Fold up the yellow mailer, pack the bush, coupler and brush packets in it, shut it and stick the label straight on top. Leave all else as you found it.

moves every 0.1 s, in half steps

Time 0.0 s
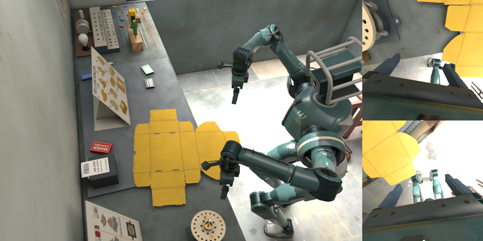C548 R568731503501600499513501599110e612688562 L549754398500600500512500599110e618699367

hold
R500496500 L500496500
R500488500e500488500 L500488500e500488500
R500476500e500474500 L500474500e500474500
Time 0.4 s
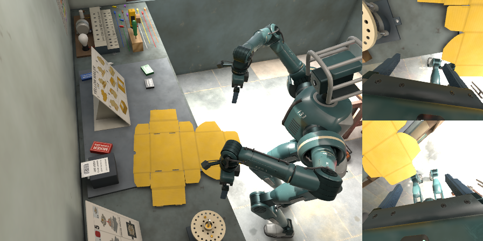C548 R568729503501600499513501599110e612687562 L549752398500600500512500599110e618698367

R500464500e500462500 L500462500e500462500
R500454500e501458498 L500454500e500458500
R500446500e501456498 L500448500e501454503
R500452500e501458498 L500452500e501456503
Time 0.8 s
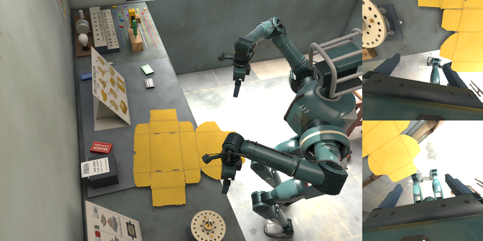C548 R568719503500600499513501599110e612679562 L550742398500600500512500599110e618690367

R500458500e500460500 L500458500e500460500
R500460500e500460500 L500460500e500460500
R500462500e500460500 L500462500e500460500
R500464500e500460500 L500464500e500460500
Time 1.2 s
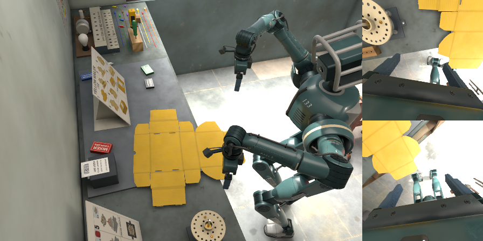C548 R568711503501600499513501599110e612670562 L550733398500600500512500599110e618681367

R500462500e500460500 L500462500e500460500
R500458500e500460500 L500458500e500460500
R500460500e500460500 L500460500e500460500
R500462500e499460502 L500462500e500460500
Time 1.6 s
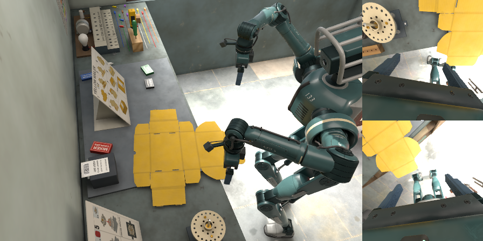C548 R568702503501600499513501599110e612662562 L550725398500600500512500599110e618672367

R500462500e499460502 L500460500e500460500
R500460500e500460500 L500460500e500460500
R500460500e500460500 L500460500e500460500
R500460500e500460500 L500462500e500460500
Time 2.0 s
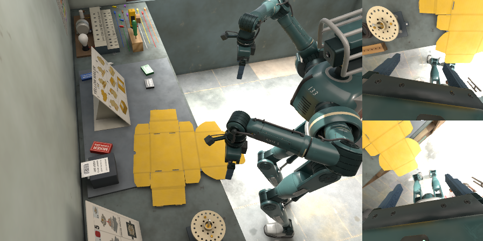C548 R568695503501600499513501599110e612653562 L550717398500600500512500599110e618664367

R500464500e499460502 L500464500e499462497
R500474500e498464504 L500474500e499466497
R500486500e498478504 L500486500e499478497
hold
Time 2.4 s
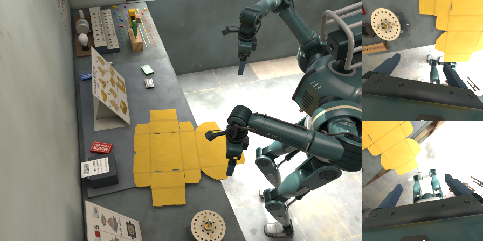C548 R568689503501600499513501599110e612646562 L550712398500600500512500599110e618657367

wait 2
R500498500
hold
R501500498
R501502494496502498500
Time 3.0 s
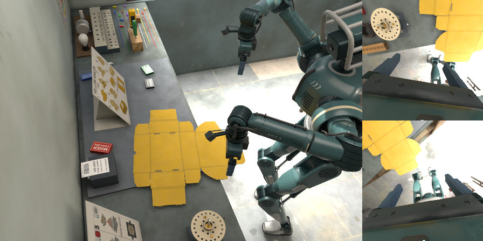C548 R568689503501600499513501599110e612646562 L550712398500600500512500599110e618657367

R503504488488504497500
R505506480481508493500
R509508471476512491500
R512508461468516487500
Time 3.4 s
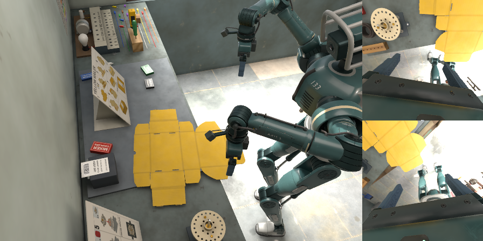C548 R569690500504599490518510598110e611649565 L550712398500600500512500599110e618657367

R515504454461522484500
R515496450455526479500
R517486444451530473500e495532533
R516474443445536466500
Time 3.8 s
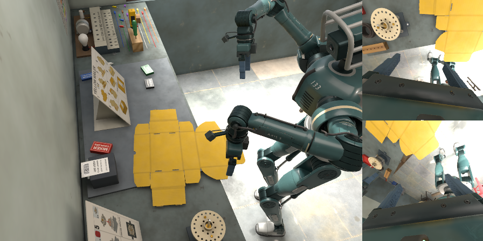C548 R572690489512591460536534587110e609655571 L550712398500600500512500599110e618657367

R512462446442542459500
R506448454440546450500
R496432465438548440500
R483422479435550432500
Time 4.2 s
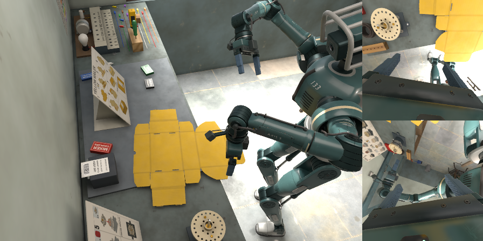C548 R574679478517555418578544545110e609665581 L550712398500600500512500599110e618657367

R468414498434552423500
R453414520434552414500
R435418545431552406500
R419432568432550400500
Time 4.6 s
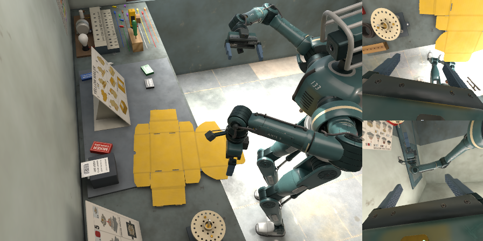C548 R564661481498503400600497498110e612678591 L550712398500600500512500599110e618657367

R407452591431548393500
R402478611430544390500
R400508628428542389500
R407542637428542389500
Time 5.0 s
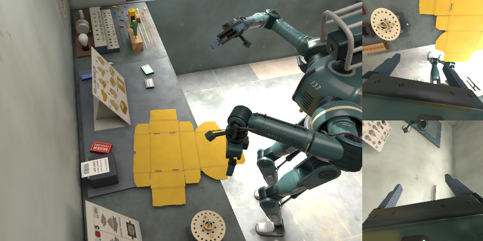C548 R544656504454473416562422491110e621690601 L550712398500600500512500599110e618657367

R418574643428542389500
R437602643428542389500e559546534
R460624638428542394500e564536532
R486642628433544398500e566528529
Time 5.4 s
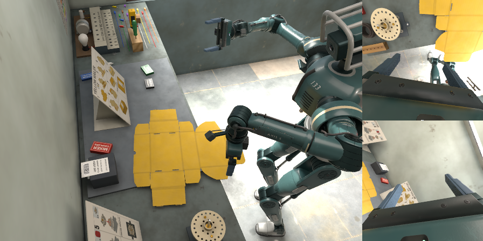C548 R531677534415491449490406532110e634700609 L550712398500600500512500599110e618657367

R512654616438546400500e562522523
R537654606442548407500e563514521
R558640598446552413500e562504518
R569616592452556422500e557498516
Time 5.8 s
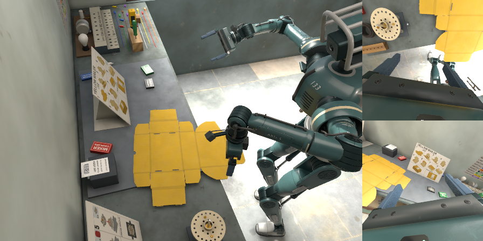C548 R539708557410536475459451577110e647703614 L550712398500600500512500599110e618657367

R576590587458560434500e550492510
R580572579465560444500e549488509
R583558572468560450500e544488505
R583548563474558457500
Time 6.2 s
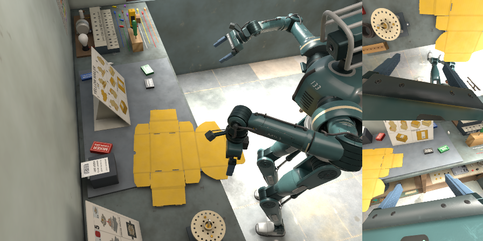C548 R556725574427568497486490598110e658701615 L550712398500600500512500599110e618657367

R583542554480554462500
R579532548485548466500
R573526538488544470500
R564520532491540476500
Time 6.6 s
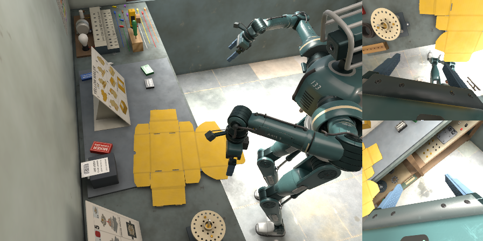C548 R574732584448585510522501598110e666698616 L550712398500600500512500599110e618657367

R554514525494534480500
R545508521497526483500
R534506516499520488500
R522504510499512493500
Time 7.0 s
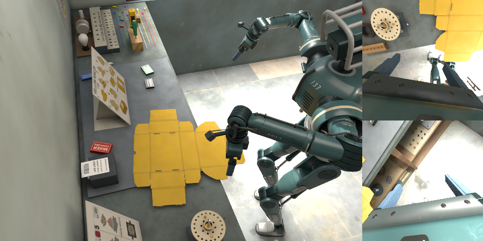C548 R584735589461591517542500591110e669696616 L550712398500600500512500599110e618657367

R512502503500506496500
hold
hold
hold
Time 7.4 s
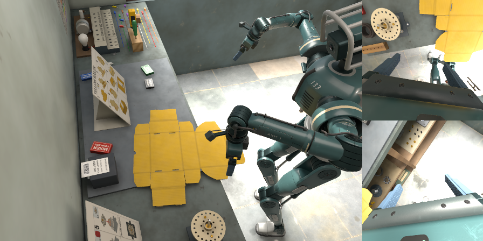C548 R585735589464591518544500590110e670696616 L550712398500600500512500599110e618657367

hold
L501500498
L501500494500498500500
L503500488500494500500
L507500481501492503500
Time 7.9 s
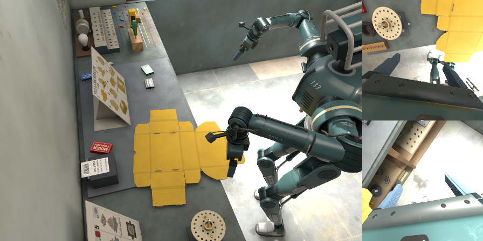C548 R585735589464591518544500590110e669696616 L550712396500600500510500600110e618657366

L510500474501490503500e522506486
L513502467504486502500e525508485
L517504464504484502500e529512480
L519508460504484502500e531516477
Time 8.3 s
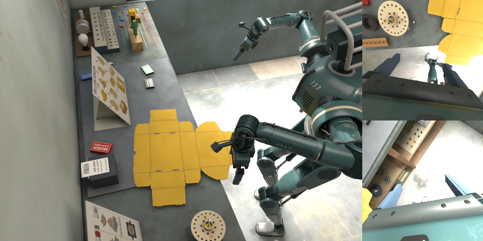C548 R585735589463591518544500590110e669697616 L553712389498600503500497600110e624659362

L521512459504482502500e533520476
L523516460506480501500e536526475
L526522464508478502500e537534473
L526526468511478501500e535538472
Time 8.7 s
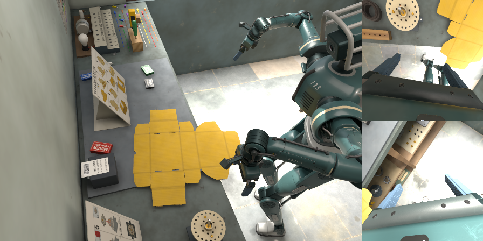C548 R585735589464591518544500590110e669697616 L558716381496600508484492598110e631665357

L525532474511480501500e532544473
L524538482512480499500e530552474
L520544494514482498500e524556478
L515548505516486499500e516560481
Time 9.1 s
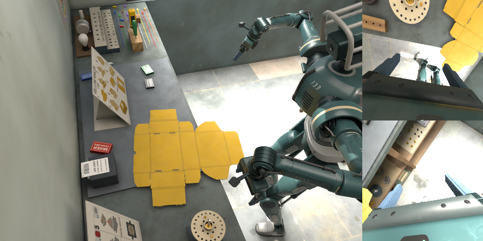C548 R585735589464591518544500590110e669697616 L563725378495598517471482594110e637676351

L511550519517488497500e508564484
L507550532515490496500e501566487
L502548547515494496500e491570491
L496542560514498498500e478566496
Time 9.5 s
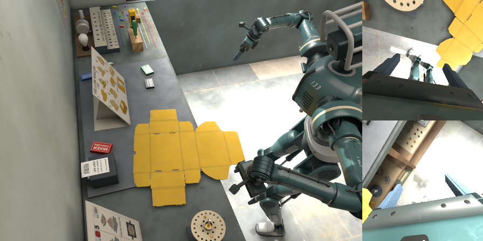C548 R585735589464591518544500590110e669697616 L564735386496596528465472590110e638690348

L491538571514502498500e470564503
Re500500500 L489534581512506497500e461560508
L488524592510510498500e449554514
L486514600508512502500e442544519
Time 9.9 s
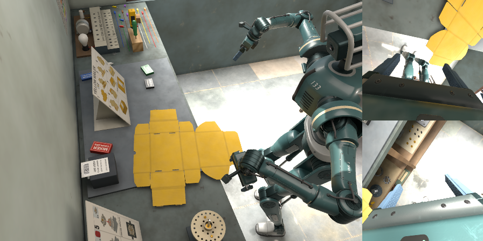C548 R585735589464591518544500590110e669697616 L561741404499593536470466589110e629703350

L488510601505514503500e441534523
L491502600501516503500e437520526
L492494598498518504500e429512533
L495490595496518505500e431500534
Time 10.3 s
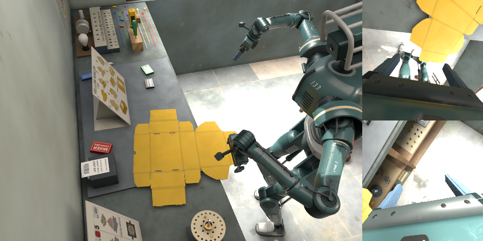C548 R585735589463591518544500590110e669697616 L559741425501593536481465592110e616708356

L500488589492518507500e435490536
L503484583490518511500e438482537
L505484575489516510500e443476537
L507484565486514511500e447466537
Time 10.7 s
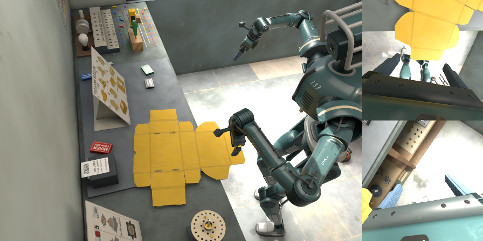C548 R585735589463591518544500590110e669697616 L560738441499596527495472596110e602705364

L507484556485514513500e451460539
Re502500501 L507484547485514513500e459462536
Re503494499 L506484540485512513500e464462534
L507486532485510513500e471456533
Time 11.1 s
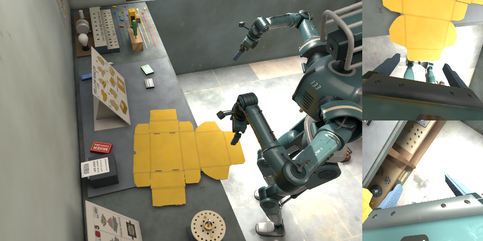C548 R585735589463591518544500590110e669696616 L562735451491598516506484599110e593696372

L506490525485508513500e477458531
L504490520486506511500e481462526
L503492517487506509500e484464525
L503494512489504508500e488470521
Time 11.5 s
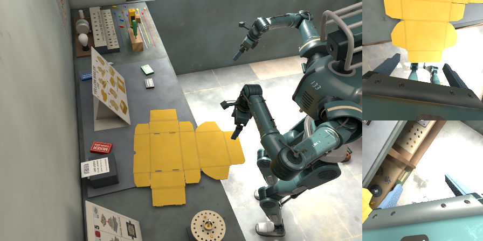C548 R585735589463591518544500590110e669697616 L563733455484598508511494599110e589688378

L501494507492504507500e492478516
L500494504495502506500
L501496503496502505500
L501498503
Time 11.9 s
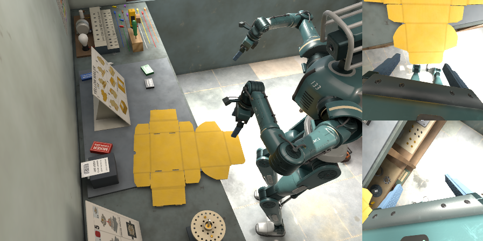C548 R585735589463591518544500590110e669697616 L563732456480598503513500599110e587685380

hold
hold
hold
B502500504
B506499516
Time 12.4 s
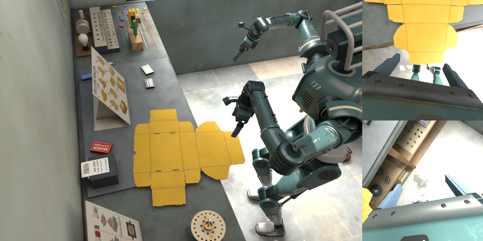C548 R584735589463591518544500590110e669697616 L563732456479598503513500599110e587685380

B513499531
B519499546
B525498558
B528498567
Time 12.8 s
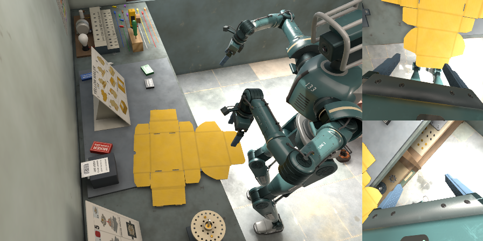C548 R561735577461591513530500595110e645697616 L559732442479598500498500600110e593685372

B530498572
B530499573
B529499571
B527499565
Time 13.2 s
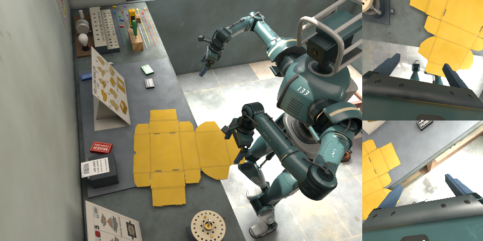C548 R530735553460591504509500600110e604697609 L557732421480598496477499597110e605685360

B523498555
B517499542
B511499528
B505500513
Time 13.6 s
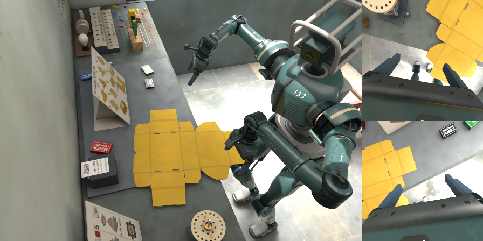C548 R516735538459591500498499600110e579697601 L557732410480598494466499594110e614685354

hold
R501500503 B500500501
B501499504
B503499506
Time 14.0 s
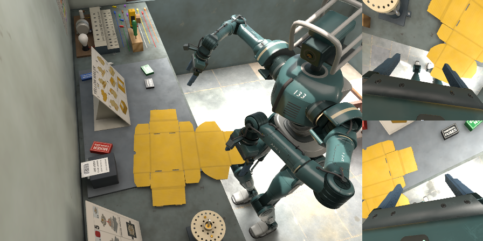C548 R516735537459591499497500600110e578697600 L558732409480598493465500594110e615685354

B504500507
B504500509
B504500511
B505499512
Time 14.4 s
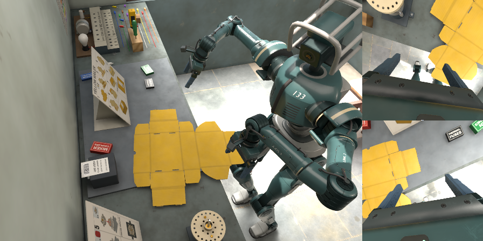C548 R513735534459591498495500600110e573697598 L558732407481598493463500593110e616685353

B506499513
B506499514
B506500516
B507500516
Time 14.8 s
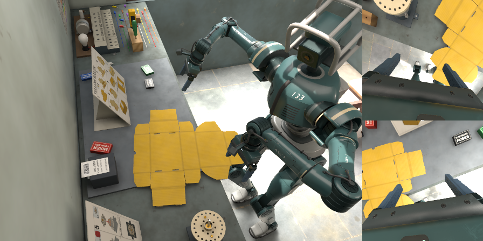C548 R508735527459591496490500600110e566697594 L559732402481598492459500591110e619685351

B507499517
B507499517
B507499518
B508499518
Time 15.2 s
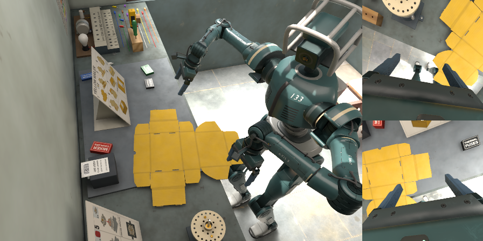C548 R502735519460591494485500599110e557697590 L560732397481598491454500589110e623685349

B508499518
B507499518
B507500518
B507500517
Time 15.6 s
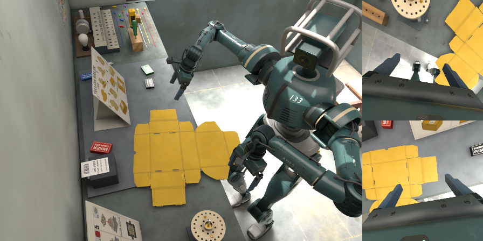C548 R498735511460591492480500598110e548697584 L562732392482598490449500586110e627685348

B507499516
B506499515
B506499515
B506500514
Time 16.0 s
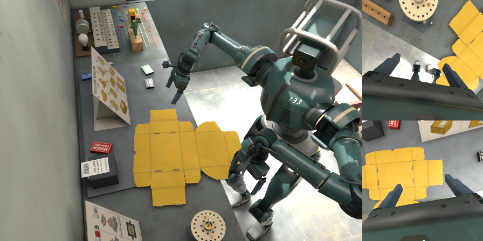C548 R494735504460591490475500597110e541697579 L563732388482598489446500584110e630685347

B505500512
B504500510
B504499509
B503499508
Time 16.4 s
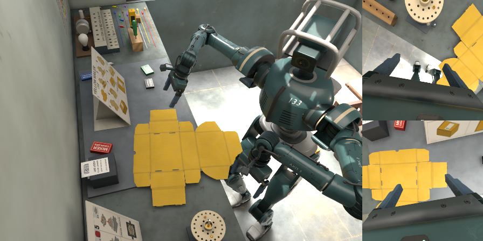C548 R491735499461591489472500596110e536697575 L564732385483598489443500582110e633685346

B503499507
B502500505
hold
hold
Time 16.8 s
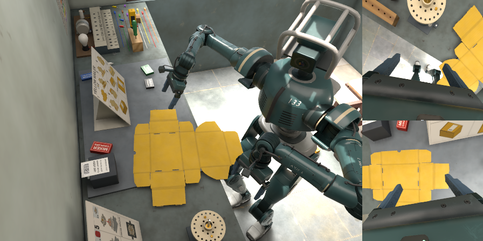C548 R490735497461591489471500596110e534697573 L564732384483598488442500582110e634685345

B500500501
B501500502
B502500504
B502500505
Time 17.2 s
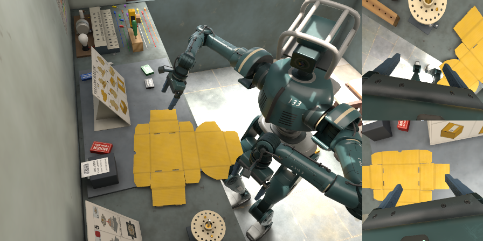C548 R490735496461591488471500596110e533697573 L565732384483598488442500581110e634685345

B502499506
B503499506
B503500507
B503500508
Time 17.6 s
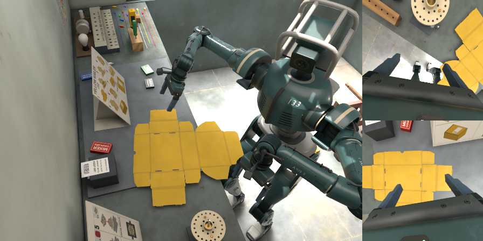C548 R488735492461591488469500595110e530697571 L565732382483598488440500580110e636685345

B503500509
B504499509
B504499508
B504500508
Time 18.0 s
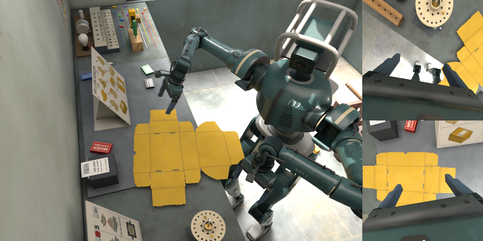C548 R486735488461591487466500594110e526697567 L566732379484598488438500578110e638685344

B503500508
B503500507
B502500506
B502500505
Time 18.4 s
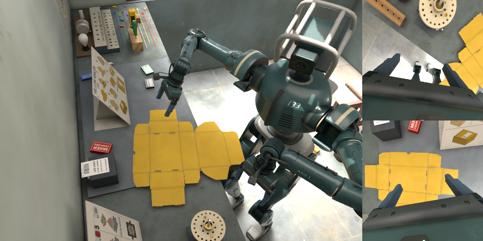C548 R485735485462591486464500593110e523697564 L567732378484598487436500577110e639685344

B501500504
B501500503
hold
hold
hold
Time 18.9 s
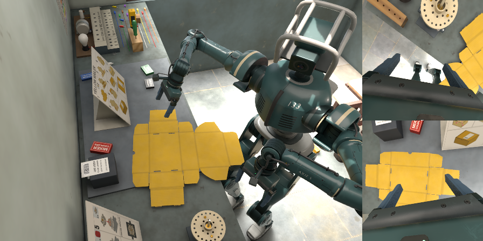C548 R485735483462591486464500593110e522697563 L568732377484598487436500577110e640685344

R472510489499502502480
R439520478498506504500
R411530467499510506500
R394534462498512508500
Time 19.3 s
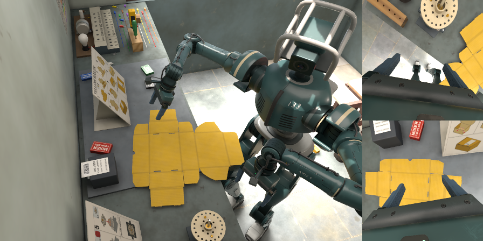C548 R474738480459590487468499595090e517701558 L568732377484598487436500577110e640685344

R386536460498512508500
R384536459498512508500
R386538460498510508500
R384538459498510510500
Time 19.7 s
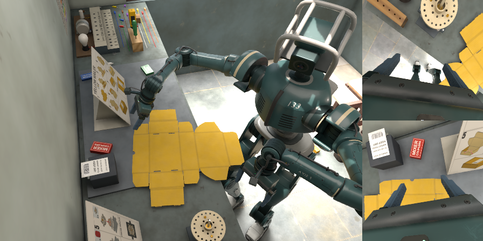C548 R450746471454588489476499597090e508710543 L568732377484598487436500577110e640685344

R385542462498512510500e472524423
R387548467498512510500
R388554474498512510500
R395556479498512510500
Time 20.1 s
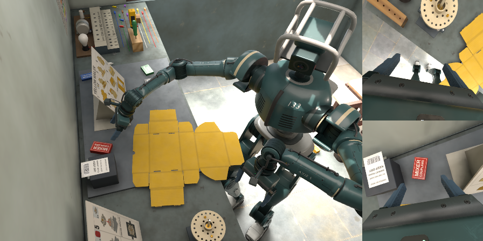C548 R429755465449586492483499599090e503715525 L568732377484598487436500577110e640685344

R419544484498508508500
R449528491497506505500
R475512497
hold
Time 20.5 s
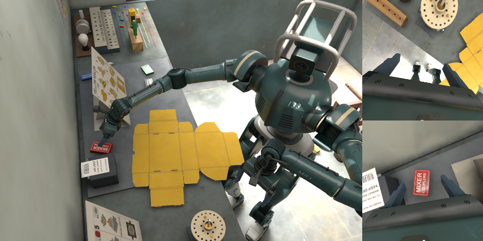C548 R414764463445583494489500599090e502717514 L568732377484598487436500577110e640685344

R498498499
hold
hold
R493522497
R486546493
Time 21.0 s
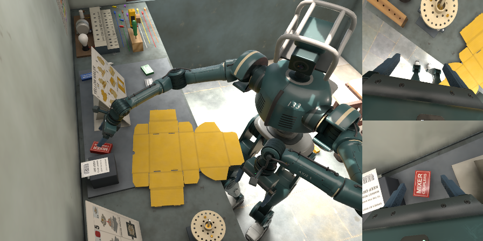C548 R413764463445583494489500599090e502718513 L568732377484598487436500577110e640685344

R486564491502498501500
R494566495
R499556497
R500540500
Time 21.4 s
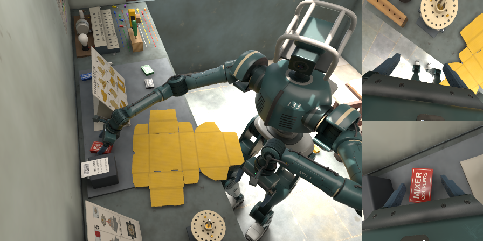C548 R411778461445583494488499599090e503722506 L568732377484598487436500577110e640685344

R498518499
hold
R500500500
R502500501500500500460
